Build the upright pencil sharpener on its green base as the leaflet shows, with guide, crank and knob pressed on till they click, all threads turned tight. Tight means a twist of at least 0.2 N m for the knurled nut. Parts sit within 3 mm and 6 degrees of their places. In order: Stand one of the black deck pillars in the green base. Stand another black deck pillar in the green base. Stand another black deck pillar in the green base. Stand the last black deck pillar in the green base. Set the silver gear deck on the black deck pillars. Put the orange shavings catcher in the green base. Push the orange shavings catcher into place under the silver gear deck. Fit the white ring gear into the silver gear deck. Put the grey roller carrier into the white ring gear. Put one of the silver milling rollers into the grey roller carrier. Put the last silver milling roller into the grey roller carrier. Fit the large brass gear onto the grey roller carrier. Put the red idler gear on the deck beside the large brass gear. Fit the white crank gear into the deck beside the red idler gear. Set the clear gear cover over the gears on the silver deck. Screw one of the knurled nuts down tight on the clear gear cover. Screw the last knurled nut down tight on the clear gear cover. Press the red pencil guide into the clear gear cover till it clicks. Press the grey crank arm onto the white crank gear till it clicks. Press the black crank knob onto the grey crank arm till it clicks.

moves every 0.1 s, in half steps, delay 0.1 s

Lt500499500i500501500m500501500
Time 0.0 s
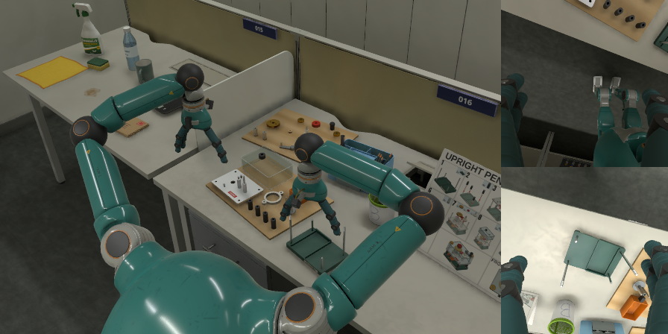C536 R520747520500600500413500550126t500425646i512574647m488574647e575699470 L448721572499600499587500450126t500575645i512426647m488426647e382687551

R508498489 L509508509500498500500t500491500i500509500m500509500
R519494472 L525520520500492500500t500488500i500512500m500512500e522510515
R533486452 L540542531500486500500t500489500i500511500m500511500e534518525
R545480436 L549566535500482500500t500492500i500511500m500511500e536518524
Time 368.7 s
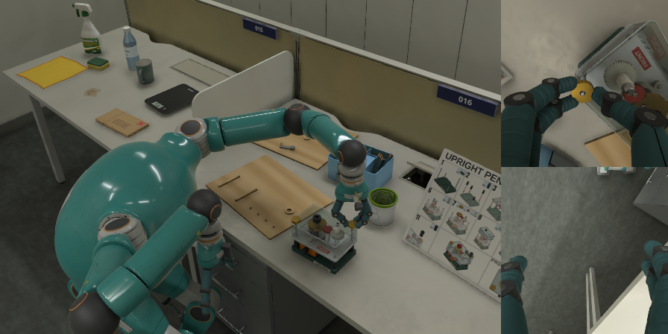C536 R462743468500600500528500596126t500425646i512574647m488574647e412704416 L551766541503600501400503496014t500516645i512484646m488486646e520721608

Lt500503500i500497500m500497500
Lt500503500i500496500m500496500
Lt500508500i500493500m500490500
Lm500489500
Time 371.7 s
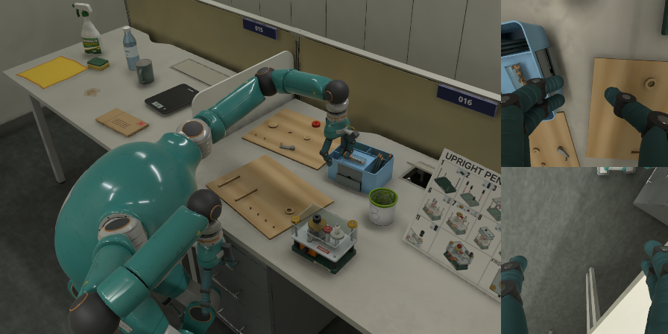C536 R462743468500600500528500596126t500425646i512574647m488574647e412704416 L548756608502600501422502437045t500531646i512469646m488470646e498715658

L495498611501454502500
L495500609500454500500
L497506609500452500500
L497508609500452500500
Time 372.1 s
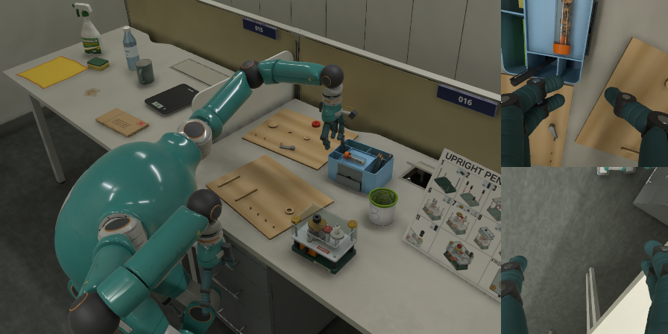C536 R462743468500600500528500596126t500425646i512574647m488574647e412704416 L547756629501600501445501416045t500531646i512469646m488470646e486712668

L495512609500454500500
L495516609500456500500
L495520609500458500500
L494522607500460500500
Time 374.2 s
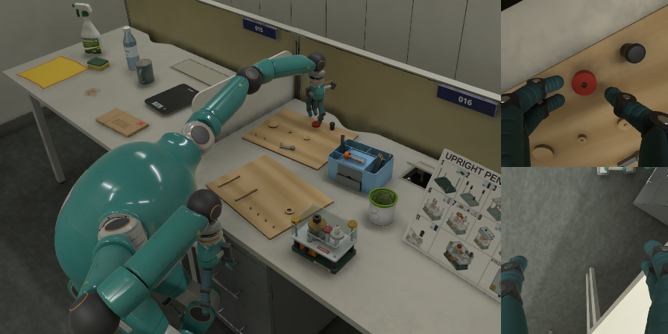C536 R462743468500600500528500596126t500425646i512574647m488574647e412704416 L543785715500600500532500405045t500531646i512469646m488470646e482721673

L500520500
L498512501
L500510500
hold
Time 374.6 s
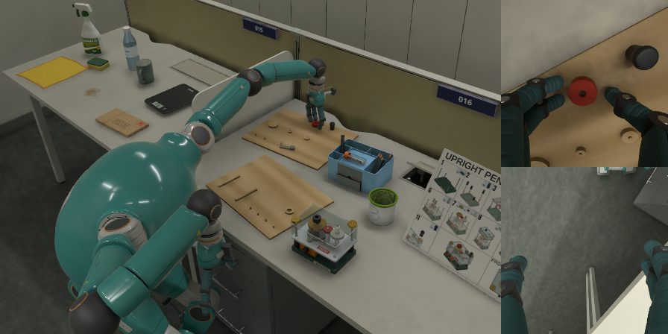C536 R462743468500600500528500596126t500425646i512574647m488574647e412704416 L543792714500600500532500405045t500531646i512469646m488470646e483722673

hold
hold
L500502500
L500500500
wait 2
Lt500495500i500505500m500505500
hold
Lt500495500
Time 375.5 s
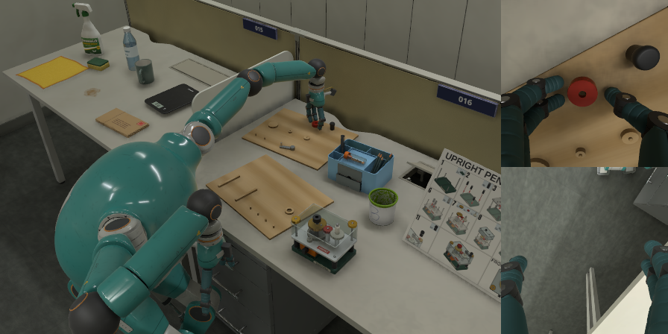C536 R462743468500600500528500596126t500425646i512574647m488574647e412704416 L544792714500600500532500405043t500531645i512470646m488471646e483722673

L501500502t500495500i500504500m500504500
Lt500495500i500504500m500504500
L500500500t500495500i500504500m500504500
Lt500495500i500504500m500504500
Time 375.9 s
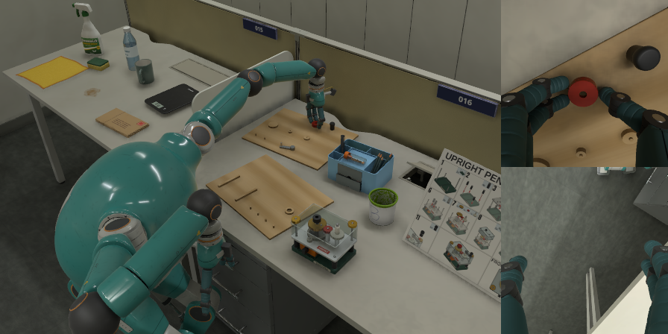C536 R462743468500600500528500596126t500425646i512574647m488574647e412704416 L544792715500600500532500405031t500524645i512476646m488476646e483722673

Lt500498500i500504500m500501500
Li500501500
Lt500495498i500503499m500503499
Lt500491497i500506498m500507498
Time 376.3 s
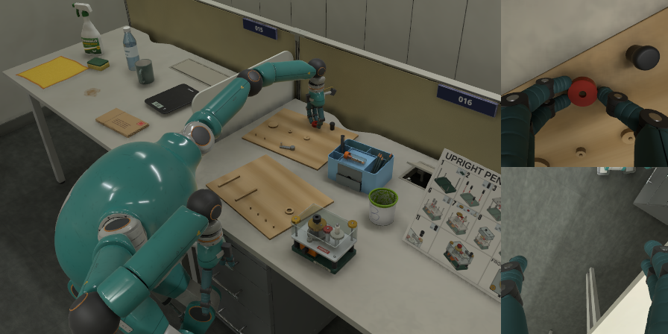C536 R462743468500600500528500596126t500425646i512574647m488574647e412704416 L544792714500600500532500405028t500522646i512478647m488477647e483722673

Lt500489496i500508498m500509498
L500496500m500508498
L500490500t500490497i500508498m500508498
L500482500
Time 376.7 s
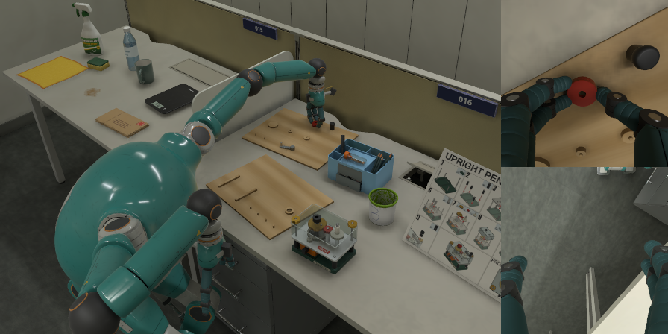C536 R462743468500600500528500596126t500425646i512574647m488574647e412704416 L543792714500600500532500405025t500521645i512478646m488479646e483722673

L500476500t500490497
L500478500
L500488500
hold
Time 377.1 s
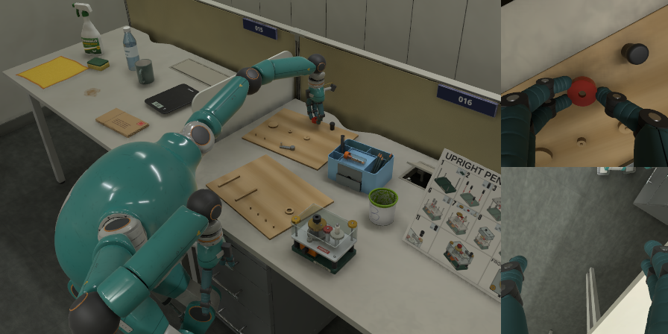C536 R462743468500600500528500596126t500425646i512574647m488574647e412704416 L543787715500600500532500405025t500521645i512478646m488479646e482721673

hold
L499486473
L497470443
L492458419500504500500
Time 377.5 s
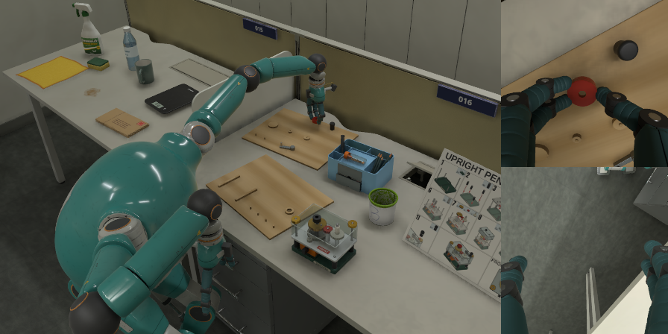C536 R463743468500600500528500596126t500425646i512574647m488574647e412704416 L543786712500600500532500405025t500521645i512478646m488479646e480719674

L490454405498510501500
L491454399498516501500
L490456397500518500500
L492458394500522500500
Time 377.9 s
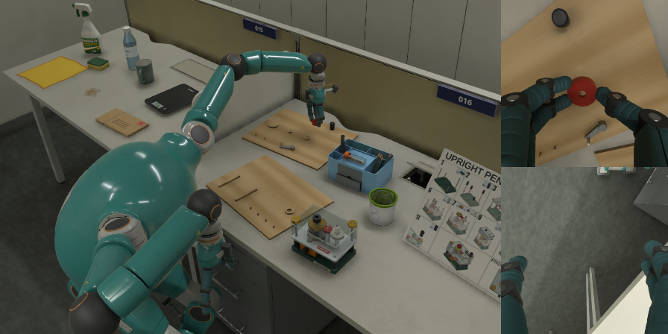C536 R462743468500600500528500596126t500425646i512574647m488574647e412704416 L541776693500600500526501403025t500521645i512478646m488479646e470708676

L492458394498524501500
L490462395498526501500
L490464395499528502500e501504502
L491466392499532502500
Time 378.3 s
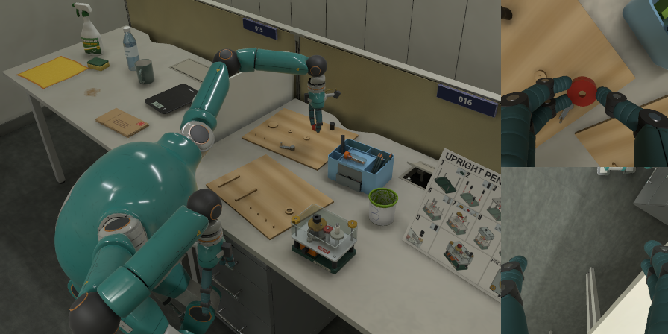C536 R462743468500600500528500596126t500425646i512574647m488574647e412704416 L539767671500600501509501400025t500521645i512478646m488479646e465704676

L491470391498534501500
L489474391500534500500
L491474391500534500500
L491476391499534502500
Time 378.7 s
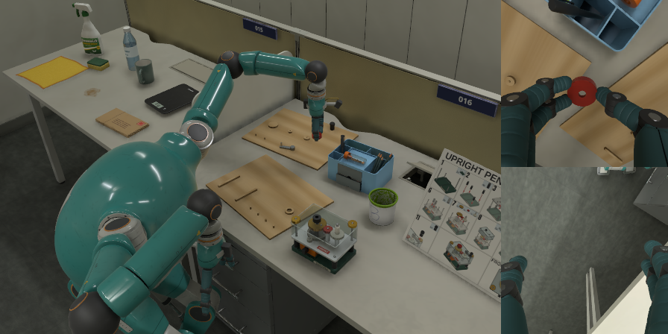C536 R462743468500600500528500596126t500425646i512574647m488574647e412704416 L537760644500600502480502402025t500521645i512478646m488479646e468706676

L490480389499534502500
L490484387500536500500
L488486389500536500500
L488488389500534500500
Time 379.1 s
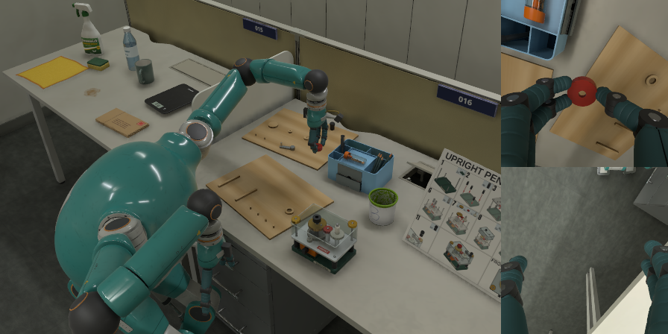C536 R462743468500600500528500596126t500425646i512574647m488574647e412704416 L535756623500600502458502409025t500521645i512478646m488479646e481711671

L490490389500534500500e576524446
L490494387500532500500e576518436
L488496387500532500500e572514428
L488500387498530501500e564506424
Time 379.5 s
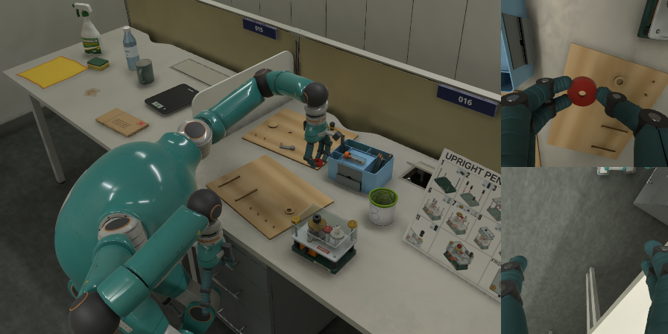C536 R462743468500600500528501596126t500425646i512574647m488574647e412704416 L532754596502600503434503425025t500521645i512478646m488479646e497717660

L488502389498528501500e557498420
L490506389498524501500e548486418
L490508389498522501500e545492413
L489510391500518500500i500509497e541498408
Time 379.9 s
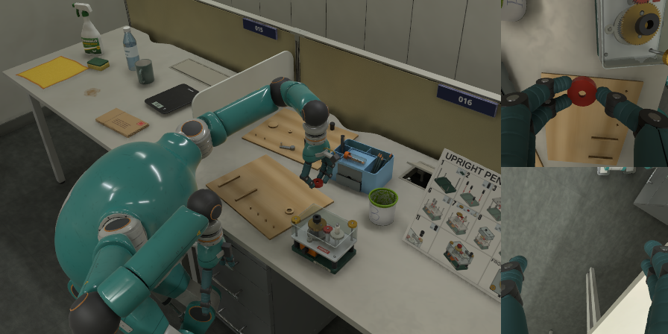C536 R462743468500600500528501596126t500425646i512574647m488574647e412704416 L530754572502600502421503439025t500521645i512478646m488479646e510716643

L488514395500514500500e533494408
L490512411499508498500e519482426
L492512434
L497506466
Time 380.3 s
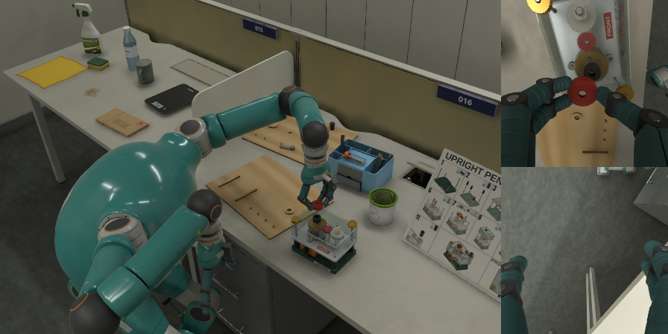C536 R462743468500600500528500596126t500425646i512574647m488574647e412704416 L528757551502600503416503447025t500521645i512479646m488479646e517714623

L499502490
hold
hold
L501508498508500506500
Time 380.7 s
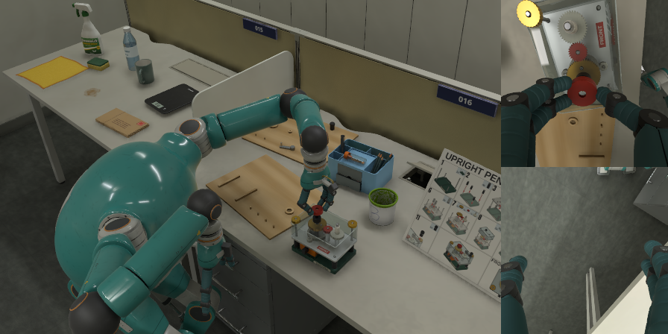C536 R462743468500600500528500596126t500425646i512574647m488574647e412704416 L527757548502600502416503446025t500521645i512479646m488479646e518714619

L505516495516500514500e504494464
L506520492519500516500e503486458
L505518495518500512500e500482463
L501512498510500508500e499486475
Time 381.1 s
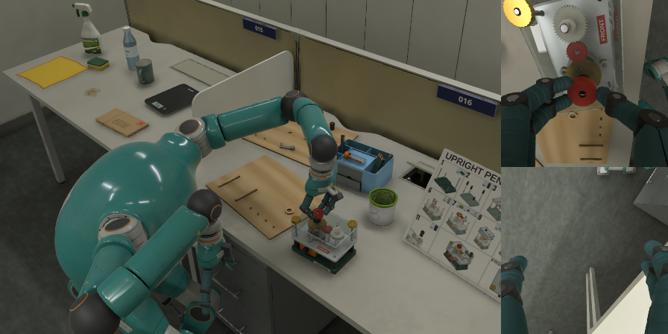C536 R462743468500600500529500596126t500425646i512574647m488574647e412704416 L528761547493599513415502447025t500521645i512479646m488479646e518713613

L500508500e498492494
L501508502500500500500e498492501
L501508502e499496498
L499502502e501502502
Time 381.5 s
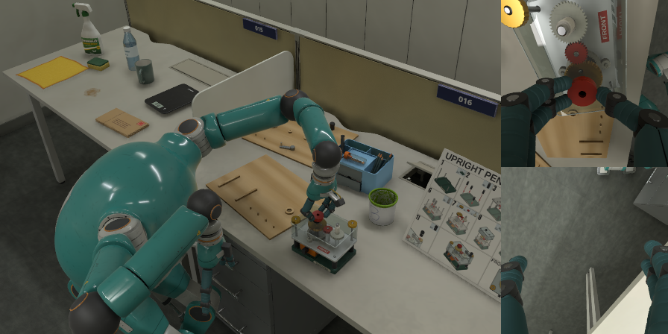C536 R462743468500600500528500596126t500425646i512574647m488574647e412704416 L528763547491598517415501447025t500521645i512479646m488479646e518711611

L497502505
L496502507
L496500507
L497500505495500495500
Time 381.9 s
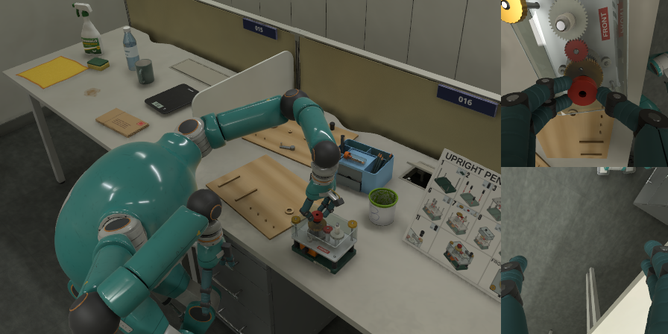C536 R462743468500600500528500596126t500425646i512574647m488574647e412704416 L527763548491598516415501447025t500521645i512479646m488479646e518711612

L497500505487500491500
L497500505485500490500
L497500505485500492500
L499500502490500494500
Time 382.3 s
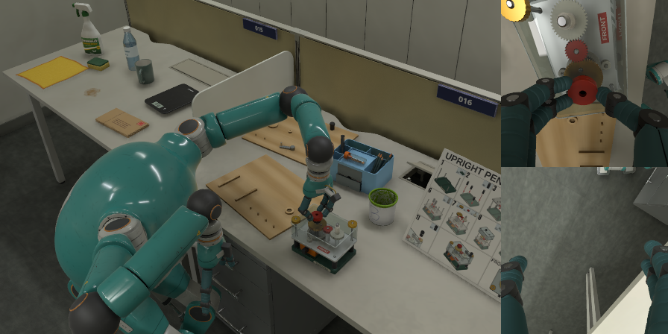C536 R462743468500600500528500596126t500425646i512574647m488574647e412704416 L527763549497600508416502446025t500521645i512479646m488480646e517711617

L501502502493500498500
L500502500498500499500
hold
hold
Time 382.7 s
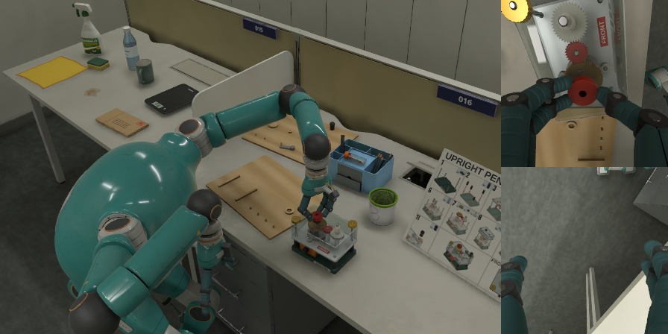C536 R462743468500600500529500596126t500425646i512574647m488574647e412704416 L527764549500600504416501446025t500521645i512479646m488480646e517711620

hold
L500506500t500483493i500514495m500513495
L500512500t500473488i500522492m500520492
L500514500t500471486i500523491m500522491
L500518500m500521492
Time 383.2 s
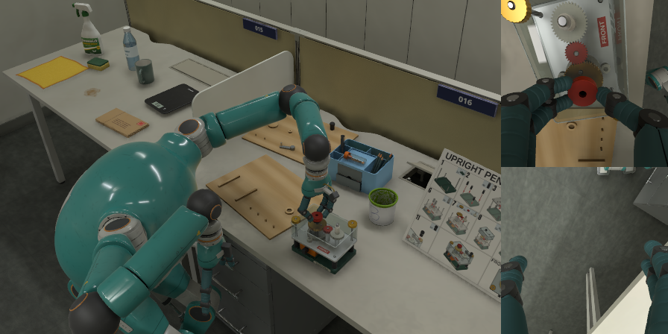C536 R462743468500600500528500596126t500425646i512574647m488574647e412704416 L527764549500600504416502446023t500520645i512479646m488481645e517712620

L500522500i500523491
L500524500
L500524500t500472486i500522492
hold
